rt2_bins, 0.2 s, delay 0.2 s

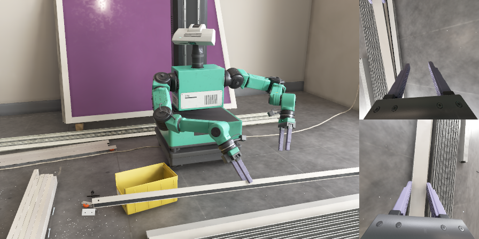R 635 25 145, 46 38 -80, 87 2 50, 38. L 457 295 177, 39 -26 -88, -91 0 -41, 50. Camera 1699 -517 791, -92 23 -31, 25 97 -2

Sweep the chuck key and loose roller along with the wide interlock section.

0 121 135 104 130 133 126 161 128 128 128 128 128 128 96
